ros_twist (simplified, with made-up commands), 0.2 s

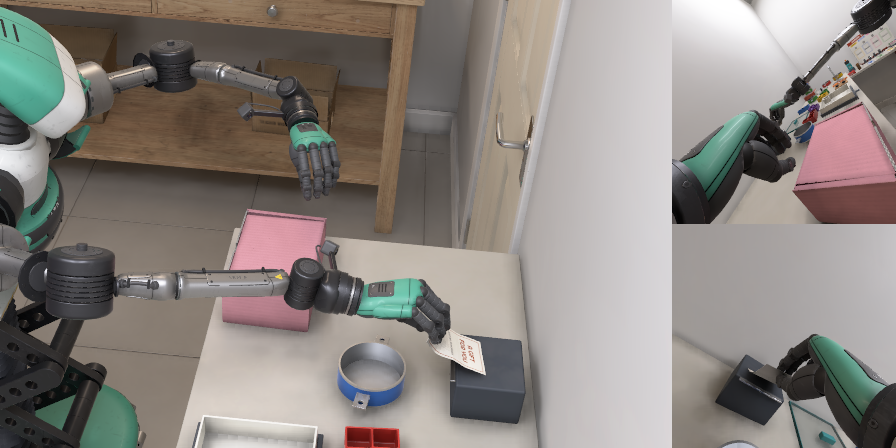R 840 -251 1016, 66 0 -75, 75 0 66, 0, tips 15 43 123, 21 55 124, 4 57 124, -13 52 121, -28 55 110. L 608 66 1026, 21 -61 -77, -25 73 -64, 14, tips 15 -32 125, 21 -61 125, 4 -61 125, -13 -62 122, -27 -64 109. Base. Camera 725 -1425 2095, -3 79 -61, 99 9 6

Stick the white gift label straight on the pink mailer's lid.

right_twist: {linear: {x: -0.005, y: 0.000, z: 0.006}, angular: {x: 0.00, y: 0.00, z: 0.00}}
right_gripper: {position: 0.000}
right_thumb: {thumb_x: -0.005, thumb_y: -0.001, thumb_z: 0.002}
right_index: {index_x: 0.000, index_y: 0.000, index_z: 0.000}
right_middle: {middle_x: 0.000, middle_y: 0.000, middle_z: 0.000}
right_ring: {ring_x: 0.000, ring_y: 0.000, ring_z: 0.000}
right_little: {little_x: 0.000, little_y: 0.000, little_z: 0.000}
left_twist: {linear: {x: 0.000, y: 0.000, z: 0.000}, angular: {x: 0.00, y: 0.00, z: 0.00}}
left_gripper: {position: 0.015}
left_thumb: {thumb_x: 0.000, thumb_y: 0.000, thumb_z: 0.000}
left_index: {index_x: 0.000, index_y: 0.000, index_z: 0.000}
left_middle: {middle_x: 0.000, middle_y: 0.000, middle_z: 0.000}
left_ring: {ring_x: 0.000, ring_y: 0.000, ring_z: 0.000}
left_little: {little_x: 0.000, little_y: 0.000, little_z: 0.000}
cmd_vel: {linear: {x: 0.000, y: 0.000}, angular: {z: 0.00}}
